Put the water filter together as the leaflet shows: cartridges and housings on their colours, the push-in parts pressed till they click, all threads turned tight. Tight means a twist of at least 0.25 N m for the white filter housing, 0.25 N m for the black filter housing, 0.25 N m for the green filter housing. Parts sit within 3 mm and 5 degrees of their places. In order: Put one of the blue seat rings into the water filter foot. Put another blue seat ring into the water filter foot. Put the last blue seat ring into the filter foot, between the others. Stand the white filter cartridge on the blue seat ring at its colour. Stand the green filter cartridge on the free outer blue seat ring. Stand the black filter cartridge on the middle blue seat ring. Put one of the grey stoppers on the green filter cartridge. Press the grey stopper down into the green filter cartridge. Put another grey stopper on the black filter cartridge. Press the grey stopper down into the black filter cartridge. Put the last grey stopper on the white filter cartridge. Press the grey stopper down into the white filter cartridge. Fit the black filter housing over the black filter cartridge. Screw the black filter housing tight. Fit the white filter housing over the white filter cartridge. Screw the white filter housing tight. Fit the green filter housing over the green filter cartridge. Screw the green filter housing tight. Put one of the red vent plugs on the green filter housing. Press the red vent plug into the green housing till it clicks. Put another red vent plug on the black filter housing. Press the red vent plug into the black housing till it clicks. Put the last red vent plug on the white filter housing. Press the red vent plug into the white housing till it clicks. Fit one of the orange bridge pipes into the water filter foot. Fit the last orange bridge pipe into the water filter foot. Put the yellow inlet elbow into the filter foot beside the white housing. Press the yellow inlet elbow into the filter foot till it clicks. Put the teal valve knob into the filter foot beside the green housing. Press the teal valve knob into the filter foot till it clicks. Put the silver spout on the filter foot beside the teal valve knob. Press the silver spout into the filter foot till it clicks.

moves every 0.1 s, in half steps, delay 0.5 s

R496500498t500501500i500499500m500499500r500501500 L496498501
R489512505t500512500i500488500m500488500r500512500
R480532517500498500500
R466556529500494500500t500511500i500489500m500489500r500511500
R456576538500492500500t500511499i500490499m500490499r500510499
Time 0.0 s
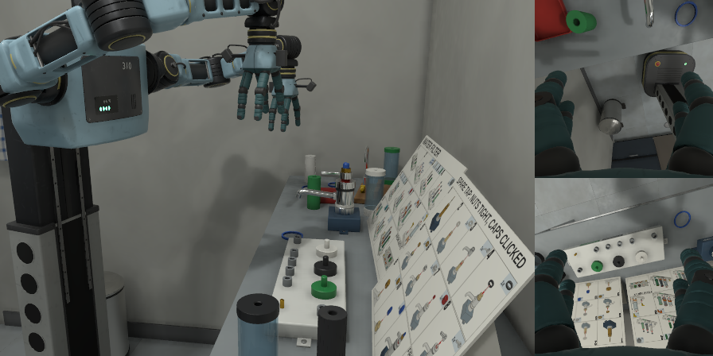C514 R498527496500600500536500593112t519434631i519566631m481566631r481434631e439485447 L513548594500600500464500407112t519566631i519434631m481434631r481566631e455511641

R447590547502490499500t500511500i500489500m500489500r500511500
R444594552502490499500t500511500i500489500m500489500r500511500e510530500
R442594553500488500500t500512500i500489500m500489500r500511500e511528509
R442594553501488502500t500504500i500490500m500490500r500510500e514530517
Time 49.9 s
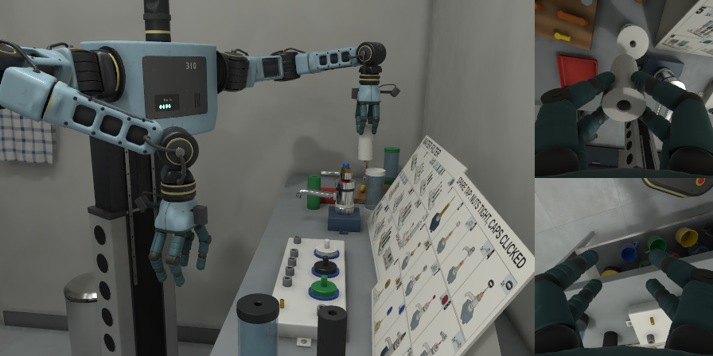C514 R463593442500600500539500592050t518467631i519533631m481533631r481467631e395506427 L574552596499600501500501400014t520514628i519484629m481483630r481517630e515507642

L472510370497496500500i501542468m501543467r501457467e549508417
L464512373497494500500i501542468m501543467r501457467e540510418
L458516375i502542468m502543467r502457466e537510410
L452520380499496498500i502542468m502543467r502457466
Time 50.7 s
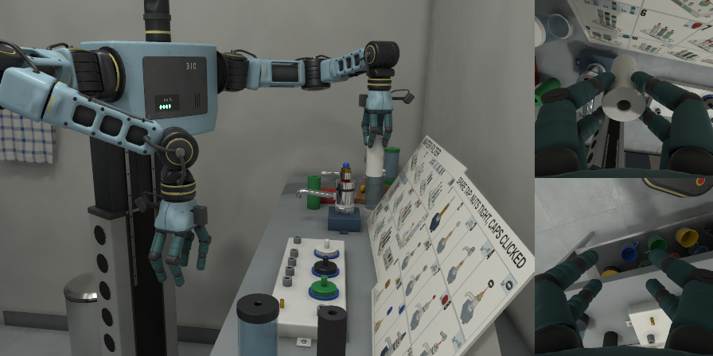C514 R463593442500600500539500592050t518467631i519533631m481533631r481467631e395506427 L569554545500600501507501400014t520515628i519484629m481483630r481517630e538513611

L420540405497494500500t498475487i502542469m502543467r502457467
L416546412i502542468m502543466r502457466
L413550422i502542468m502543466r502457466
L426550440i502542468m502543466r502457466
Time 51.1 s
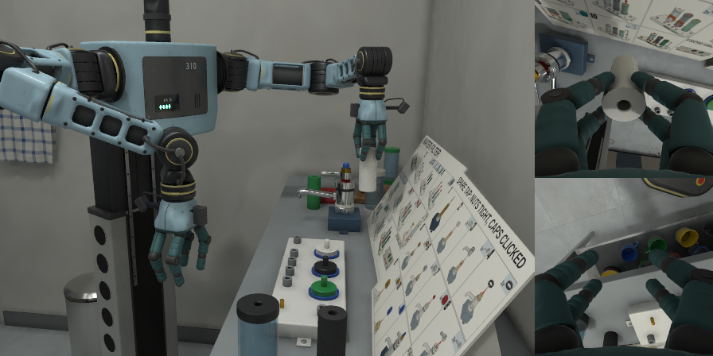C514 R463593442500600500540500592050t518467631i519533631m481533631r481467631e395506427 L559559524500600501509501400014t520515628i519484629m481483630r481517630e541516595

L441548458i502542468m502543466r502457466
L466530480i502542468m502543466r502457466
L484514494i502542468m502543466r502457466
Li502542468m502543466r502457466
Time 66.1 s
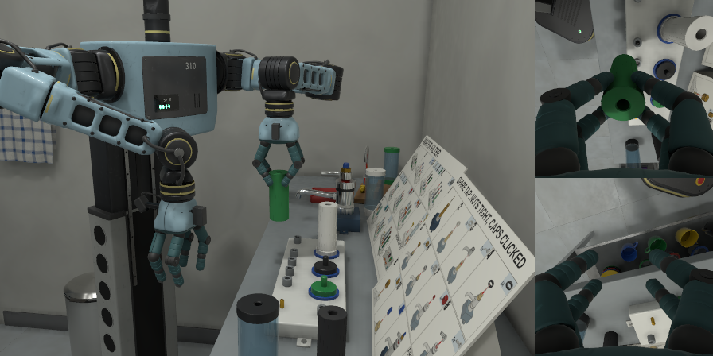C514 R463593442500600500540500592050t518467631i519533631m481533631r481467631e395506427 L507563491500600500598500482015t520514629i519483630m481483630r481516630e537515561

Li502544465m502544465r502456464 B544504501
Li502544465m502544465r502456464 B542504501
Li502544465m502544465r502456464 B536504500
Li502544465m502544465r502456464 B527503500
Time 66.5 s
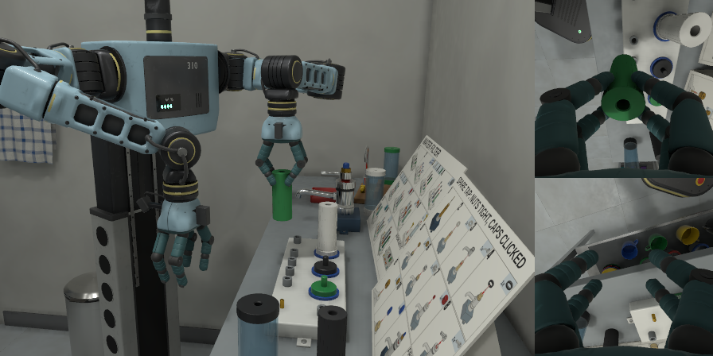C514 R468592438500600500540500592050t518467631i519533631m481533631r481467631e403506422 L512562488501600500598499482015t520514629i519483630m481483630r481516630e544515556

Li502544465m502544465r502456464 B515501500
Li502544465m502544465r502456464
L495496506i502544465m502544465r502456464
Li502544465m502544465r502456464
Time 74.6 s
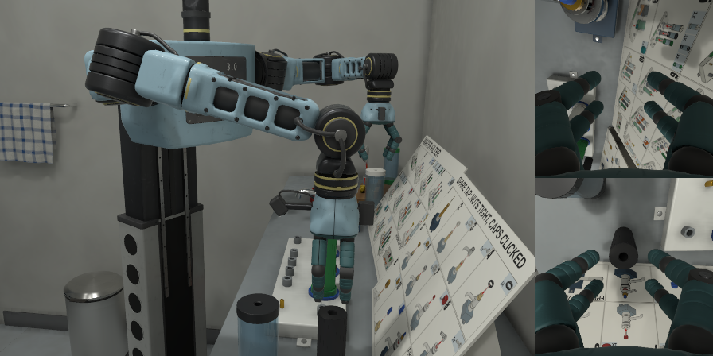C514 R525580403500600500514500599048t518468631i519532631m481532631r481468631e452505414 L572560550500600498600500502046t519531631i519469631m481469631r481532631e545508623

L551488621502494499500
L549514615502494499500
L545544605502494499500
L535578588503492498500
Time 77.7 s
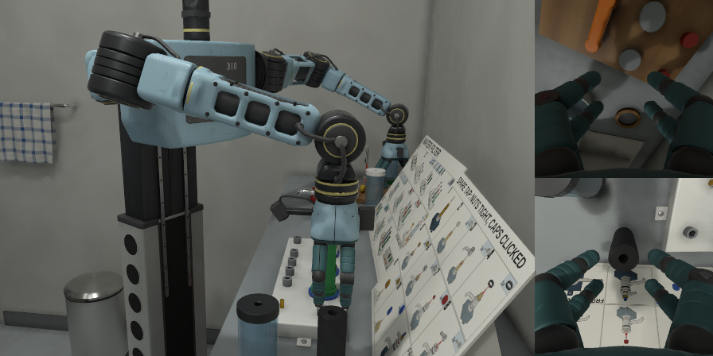C514 R526583403500600500514500599048t518468631i519532631m481532631r481468631e453506415 L601598615500600499599500515046t519531631i519469631m481469631r481532631e534509630

hold
hold
R496498501t500506500i500494500m500495500r500506500 L487480506
R494498502t500512500i500488500m500488500r500512500 L476460515
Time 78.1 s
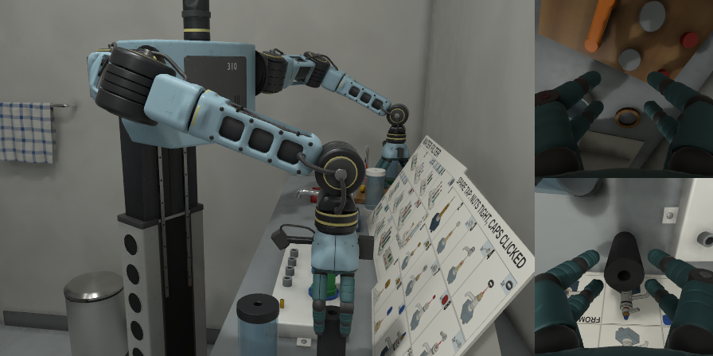C514 R526593403500600499514501599048t518468631i519532631m481532631r481468631e455511416 L601598615500600499599500515046t519531631i519469631m481469631r481532631e534509630

Rt500512500i500488500 L455446522
Rt500512500i500488500m500489500r500511500 L438442527
Rt500503499i500495499m500496499r500504499 L425444526e424480527
R497496500t500514494i500477491m500477491r500523491e507494503 L423448523e419482523
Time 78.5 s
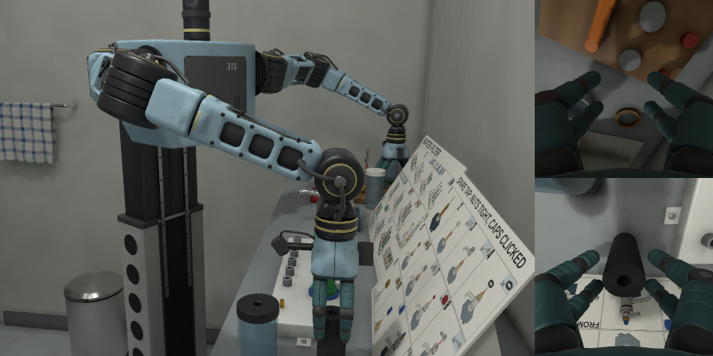C514 R526595403500600499514501599048t518468631i519532631m481532631r481468631e455512416 L601598615500600499599500515046t519531631i519469631m481469631r481532631e534509630

R497484500t500526486i500461476m500460476r500539476 L431456517501500502500e428482516
R498466501t500531482i500456467m500454467r500546466 L448464513e444484510
R500438507 L466476507e469492505
R501412519t499527484
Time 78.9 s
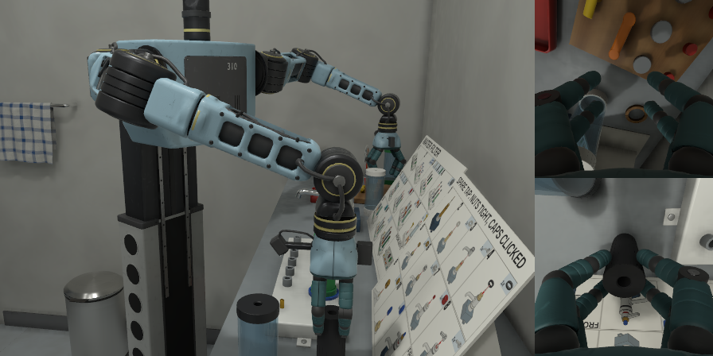C514 R526595403500600499514501599023t518481631i519520631m481522631r481480631e455512415 L592587620500600499599500515046t519531631i519469631m481469631r481532631e521504636

R504392534t499525485r500544467
R507384551
R510386569e500446507
R510394584e506446513
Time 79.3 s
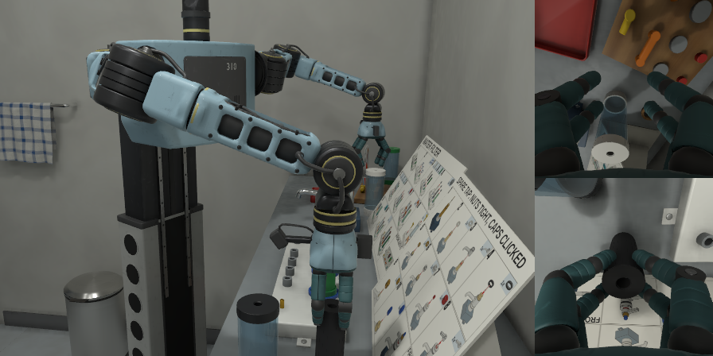C514 R526591404500600499514501599014t520486628i519516630m481517630r481482630e454510415 L582581623500600500599500515046t519531631i519469631m481469631r481532631e512502638

R511404595503500500500e514450517
R511414605e518456519
R512424614t498524487e526460523
R510436618e534464527
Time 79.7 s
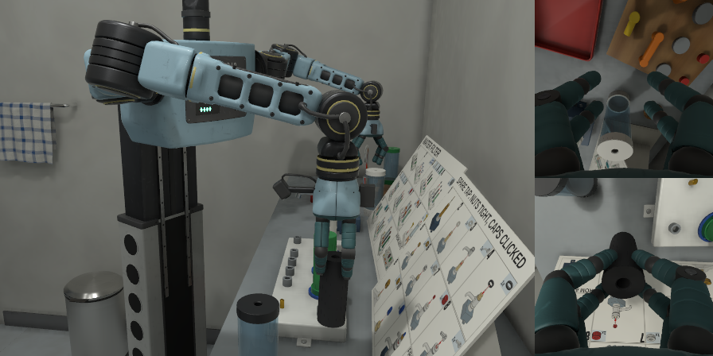C514 R527570412501600499514501599013t520486628i519516629m481517630r481482630e452500415 L581580623500600500599500515046t519531631i519469631m481469631r481532631e510502638

R510448625e539468531
R508464629e544474535
R503488633e545480536
R499512630
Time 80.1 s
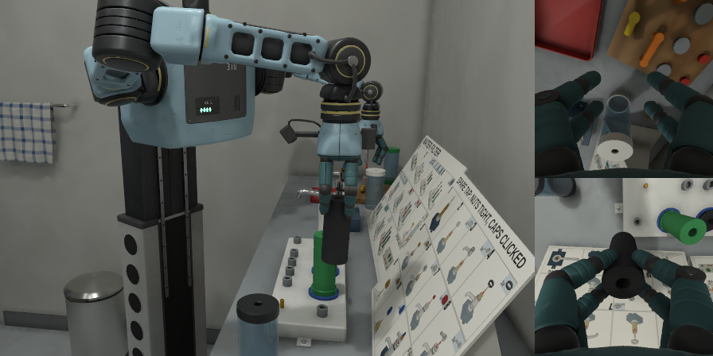C514 R530556427501600499514501599013t520486628i519515629m481517630r481482630e453493417 L581580623500600500599500515046t519531631i519469631m481469631r481532631e510502638

R497542620
R493570605 L497498500
R491596580
R489610557e538538519
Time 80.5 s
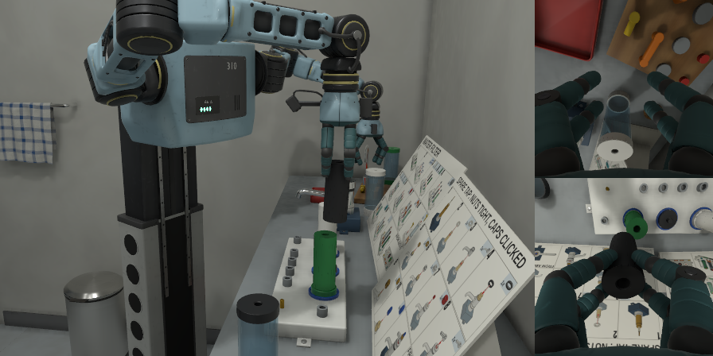C514 R532547452500600499514501599013t520486628i519515629m481517630r481482630e461486424 L582580623500600500599500515046t519531631i519469631m481469631r481532631e510502638

R490600534i501459469m501457467r501544466
R493580517
R495548506
hold
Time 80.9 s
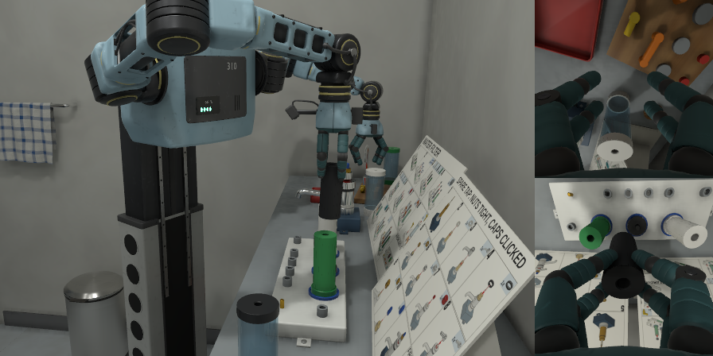C514 R532558472500600499514501599013t520486628i519515629m481517630r481482630e470488429 L582580623500600500599500515046t519531631i519469631m481469631r481532631e510502638

Rt498524488i501459469m501457467r501544466
Ri501459469m501457467r501544466
Ri501459469m501457467r501544466
R497500500i501459469m501457467r501544466
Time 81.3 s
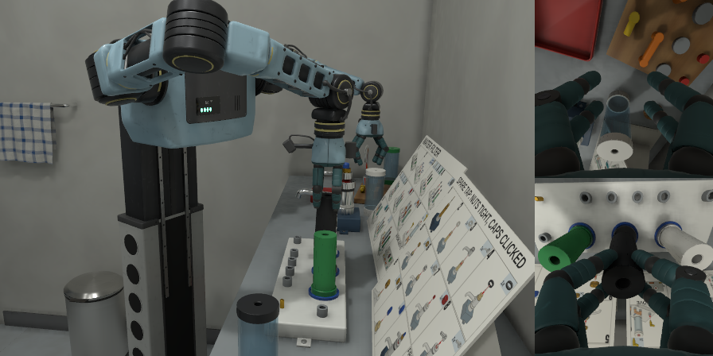C514 R531573476500600500514500599013t520486628i519515629m481517630r481482630e474494431 L582580623500600500599500515046t519531631i519469631m481469631r481532631e510502638

R498508501500500497500i502459469m502457467r501544466
R498518501501500494500i502459469m502457467r502544466
R498522501t497524487i502459469m502457467r502544466
R497522500i502459468m502457466r502544465
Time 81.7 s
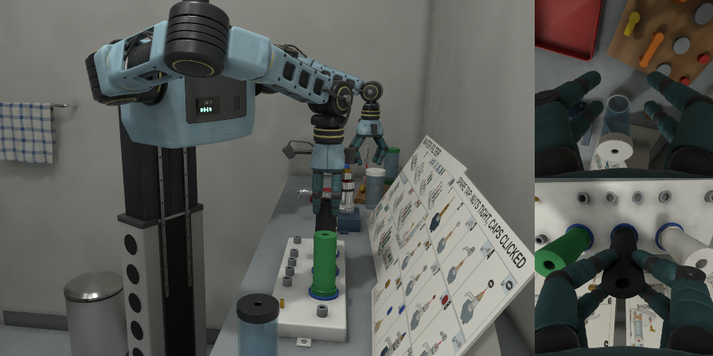C514 R531574476500600500514500599013t520486628i519515629m481517630r481482630e474495431 L582580623500600500599500515046t519531631i519469631m481469631r481532631e510502639

R497520500i502459469m502457467r502544465
R497520500i502459469m502457467r502544465
R497522500i502459469m502457467r502544466
R497526500i502459469m502457467r502544466
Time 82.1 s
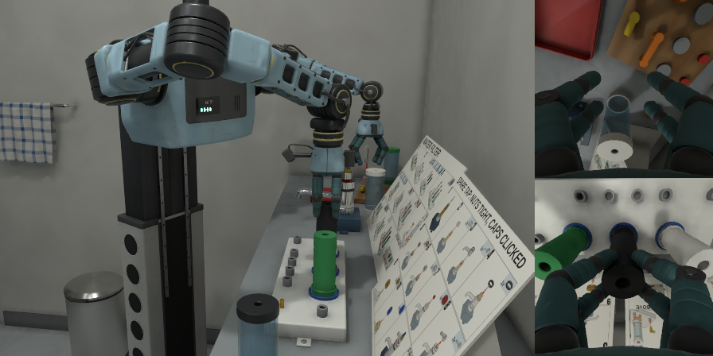C514 R532577477502600500514499599013t520486628i519515629m481517630r481482630e474496431 L582580623500600500599500515046t519531631i519469631m481469631r481532631e510502638

R497528500i502459469m502457467r502544466
R497530500t498523488i502459469m502457467r502544466
R497528500i502459469m502457467r502544466e506508505
R497526500i502459469m502457467r502544466
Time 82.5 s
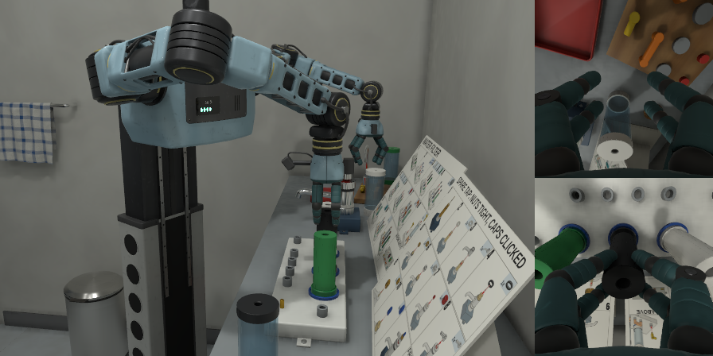C514 R532580477503600500514499599013t519486628i519515629m481517630r481482630e475498431 L581580623500600500599500515046t519531631i519469631m481469631r481532631e510502638

R497526500t499526484m500458469r500544468
R497528500
hold
hold
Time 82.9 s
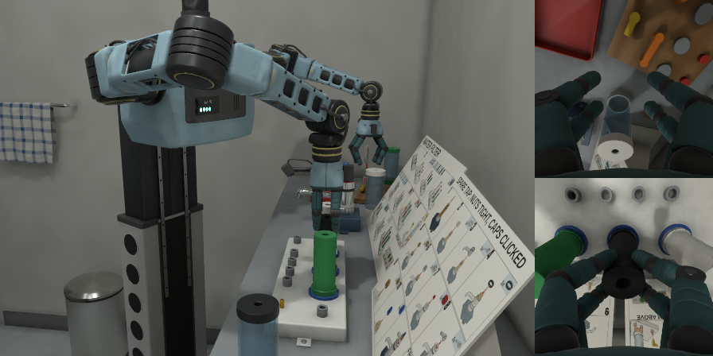C514 R532584477503600500514499599013t519486628i519515629m481517630r481482630e475500431 L581580623500600500599500515046t519531631i519469631m481469631r481532631e510502638

R499520498
R499514498
R499506498
R497502500
R497500500
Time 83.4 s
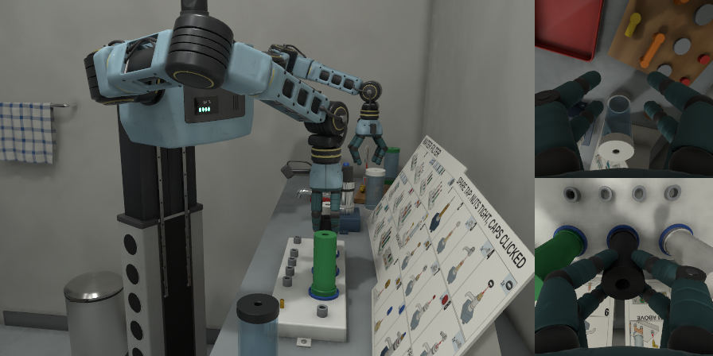C514 R532584477504600500514499599012t520487628i519515629m481517629r481482630e476499431 L581580623500600500599500515046t519531631i519469631m481469631r481532631e510502638

hold
hold
R497500500t499520490i500467479m500466479r500536478 L513512498i500501500m500501500r500499500
Rt499507497i500487495m500487495r500514495 L532528497t500491498i500514497m500514497r500486497
Rt500499500i500501500m500501500r500499500 L556544492t500497500i500503500m500503500r500497500
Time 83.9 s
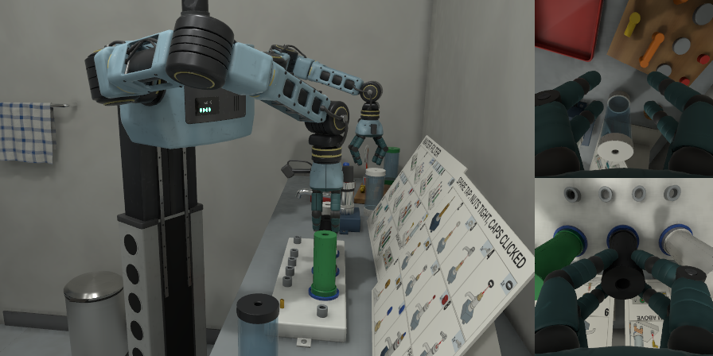C514 R532584477503600500514499599012t520487628i519515629m481517629r481482630e476499431 L581580623500600500599500515046t519531631i519469631m481469631r481532631e510502638

R497498500t500497500i500503500m500503500r500497500 L570550488t500487497i500519495m500519495r500480495
R497488500t500496500i500504500m500504500r500496500 L576548476500502497500t500502501i500496501m500496501r500504501
R497476500t499487502i500512501m500512501r500489501 L573546468
R496454498t499484502i500514501m500513501r500487501 L556544468
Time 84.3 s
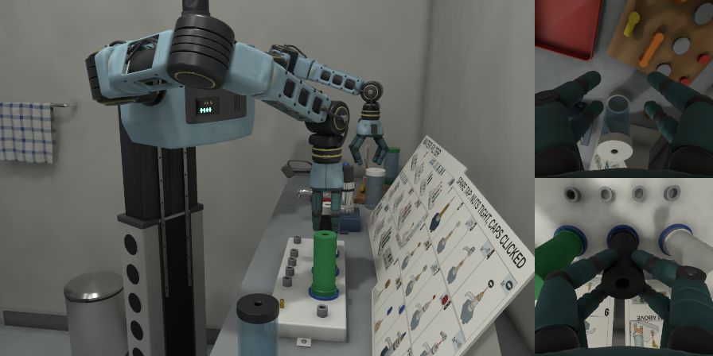C514 R532584477503600500514499599013t521487628i519516629m481517629r481482630e476499431 L583582623500600500599500515045t519531631i519470631m481469631r481531631e513503638

R491438494t498486502i500510501m500509501r500492501 L533540474
R471432476t498495501m500503500r500498500e464460477 L514526485
R448436454e440458459 L503512493
R424456431r500501500e417468446
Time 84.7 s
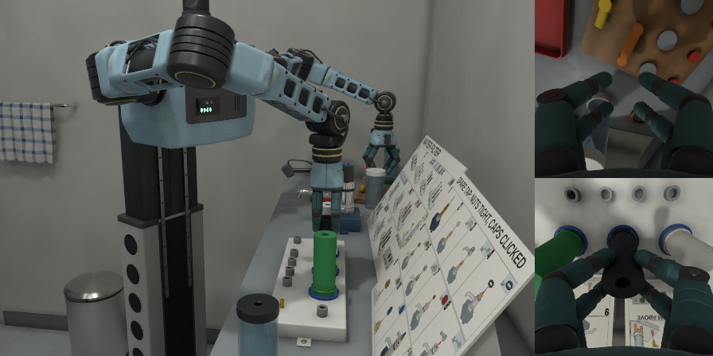C514 R532583477503600500514499599020t521483628i519519630m481521630r481478630e475499431 L594589621499600499599501515024t519522629i519481629m481481629r481519629e524506635

R412476418t500501500e405484442
R406494412e399500444
R406504412500500503500e393506449
R406510412e390508458
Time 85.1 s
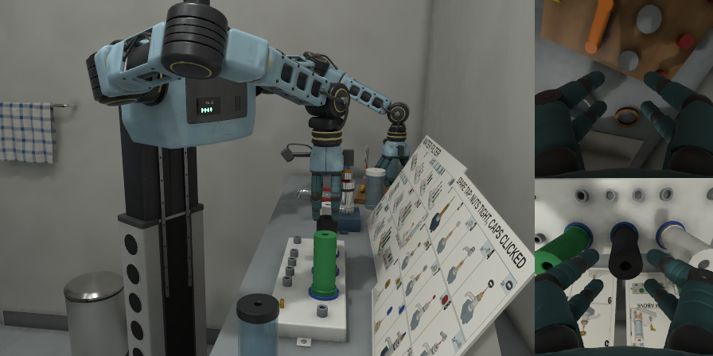C514 R529572474503600500514499599047t519468631i519531631m481531631r481468631e469492427 L602597616500600500599500514039t519528631i519473631m481472631r481528631e534508630

R406516412501500504500
R406518412
R406520412
R406522412
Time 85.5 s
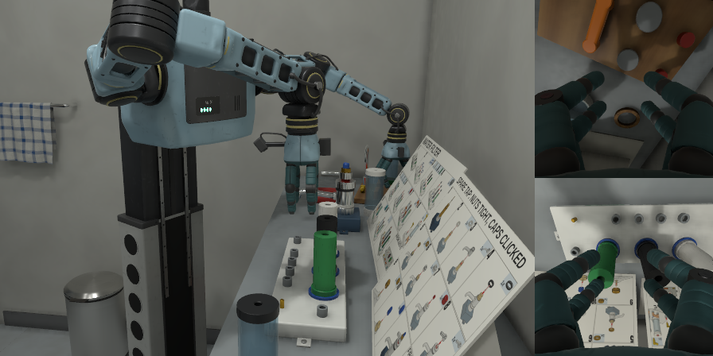C514 R514568460503600501514499599046t519469631i519531631m481531631r481469631e450490416 L602597615500600500599500514039t519528631i519472631m481472631r481528631e534508630

R407524414498500504500
R406526415
R406528415
R408528415
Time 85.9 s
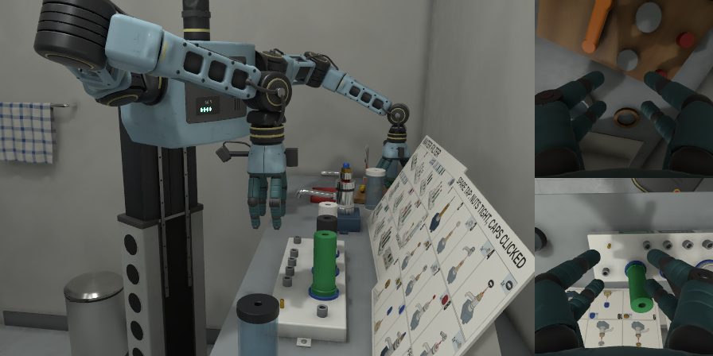C514 R500570447502600501514499599046t519469631i519531631m481531631r481469631e434493412 L602597616500600500599500514039t519528631i519472631m481472631r481528631e534508630

R411528419
R423526429
R439522445498500504500
R461514466
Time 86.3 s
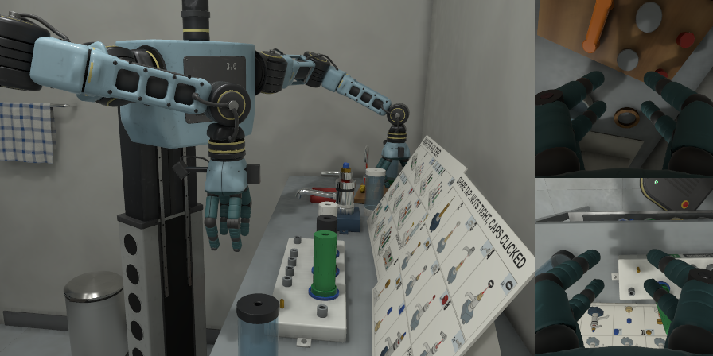C514 R484574431502600501514499599046t519469631i519531631m481531631r481469631e411501412 L602597615500600500599500514039t519528631i519472631m481472631r481528631e534508630

hold
hold
hold
hold
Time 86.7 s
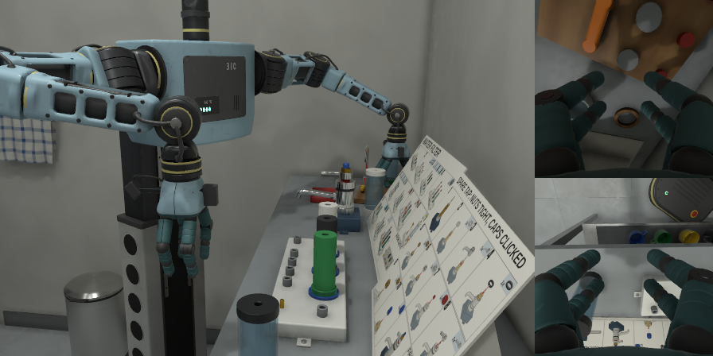C514 R467579416501600501514499599046t519469631i519531631m481531631r481469631e391511420 L602597615500600500599500514039t519528631i519472631m481472631r481528631e534509630

L501518504
L502538506
L503552508
L502554506
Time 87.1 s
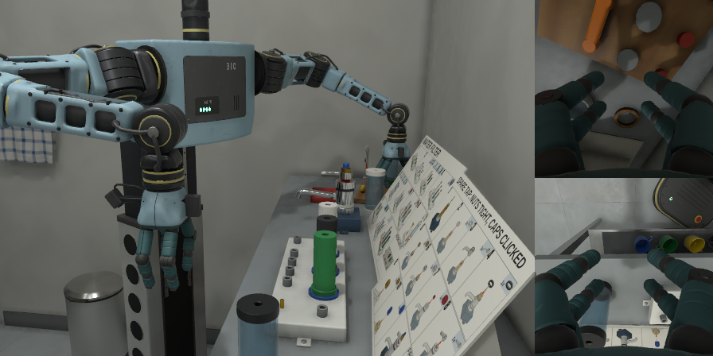C514 R464580413500600501514499599046t519469631i519531631m481531631r481469631e389511421 L602597615500600500599500514039t519528631i519472631m481472631r481528631e535509630

L500548503
L498536501
L497520500502498499500
hold
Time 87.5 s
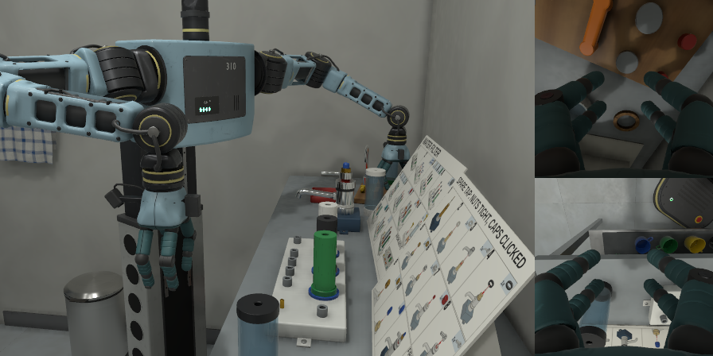C514 R464580413500600500514500599046t519469631i519531631m481531631r481469631e389511420 L602600616500600500599500514039t519528631i519472631m481472631r481528631e536509629

hold
hold
L498502501i500499500
hold
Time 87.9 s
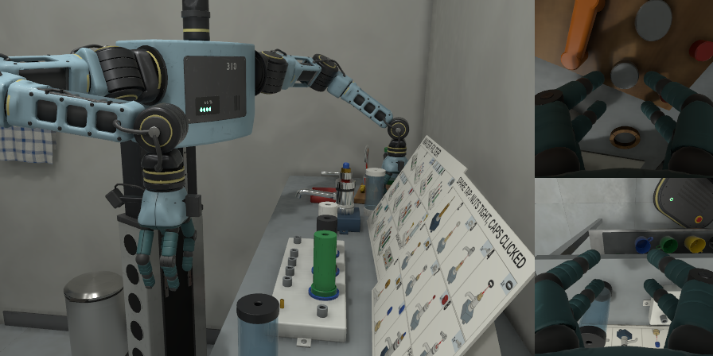C514 R464580413500600500514500599046t519469631i519531631m481531631r481469631e389511421 L603610616500600500599500514039t519528631i519472631m481472631r481528631e540511626

Lt500494500i500505500m500506500r500494500
Lt500488500i500511500m500512500r500488500
hold
Lt500498499i500504499m500504499r500493499
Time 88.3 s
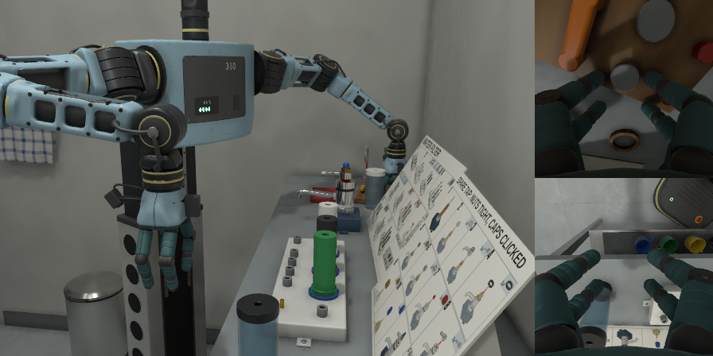C514 R464580413500600500514500599046t519469631i519531631m481531631r481469631e389511420 L603610616501600501599499515039t519528631i519473631m481472631r481528631e541511626

Lt500495498i500509497m500507497r500489497
L496502501t500491496i500516494m500512495r500487495
Lt500490496m500512495
Lt500488497i500517495m500510497r500488496
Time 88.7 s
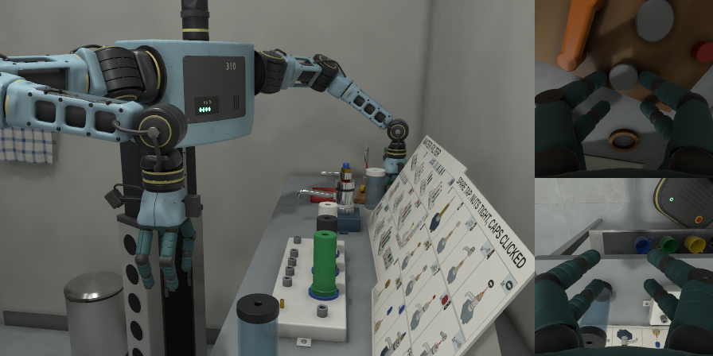C514 R464580413500600500514500599046t519469631i519531631m481531631r481469631e389511420 L603610616501600500599499515026t519520632i519477631m481481631r481525632e540511626

L498498501t500489497r500493498
L498488501m500502500
L497472500
L497450500
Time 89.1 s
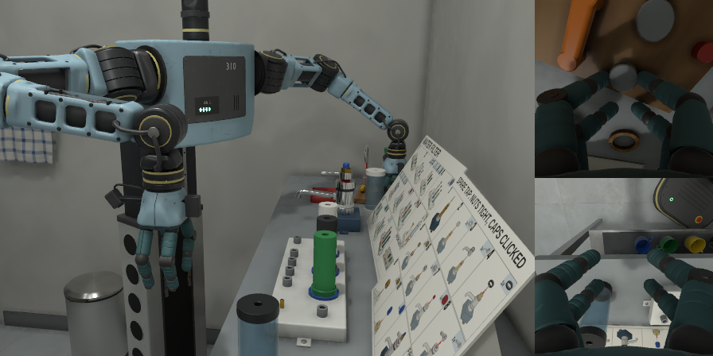C514 R464580413500600500514500599046t519469631i519531631m481531631r481469631e389511420 L603610616501600501599499515024t519520630i519479630m481491627r481512628e541511626

L496430498
R497500500 L494408492e462490527
L491390484
L486380470
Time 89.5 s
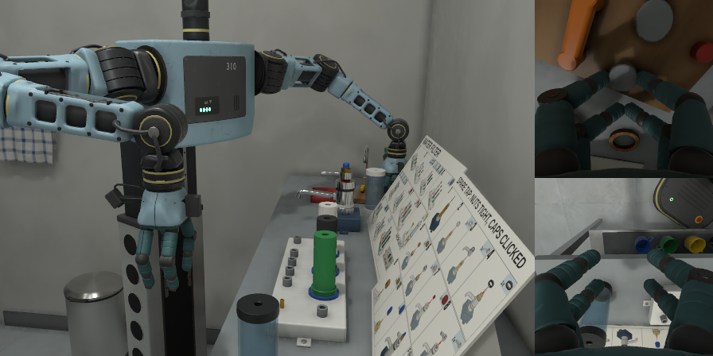C514 R464580413500600500514500599046t519469631i519531631m481531631r481469631e389511420 L603609617500600501599500515024t519519631i519479631m481494627r481508627e540511626

L482380457
L473388438498502501500
L467400423
L461416410e492498503
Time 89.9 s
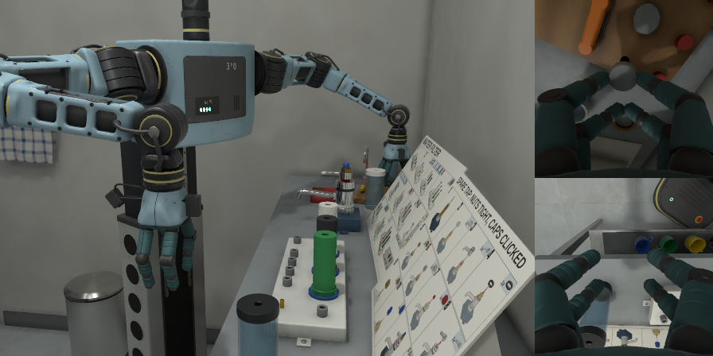C514 R464580413500600500514500599046t519469631i519531631m481531631r481469631e389511420 L602593615501600500599499515024t519519631i519479631m481494627r481508627e533508631

L458430400e508506497
L453442391
L452452387
L450464384
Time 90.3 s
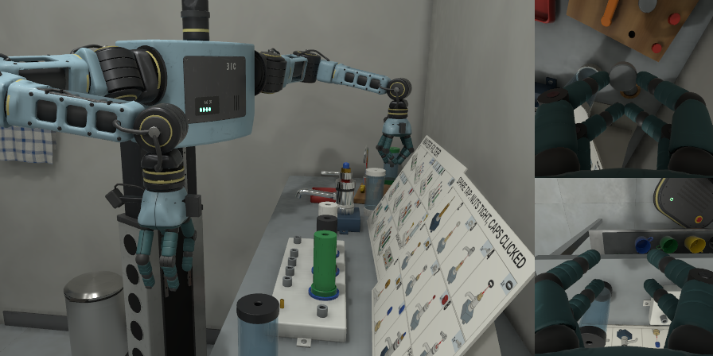C514 R464580413500600500514500599046t519469631i519531631m481531631r481469631e389511420 L599575607501600500599499514024t519519631i519479631m481494627r481508627e529506633

L447472380
L446478379
L446484379
L446488379498502501500
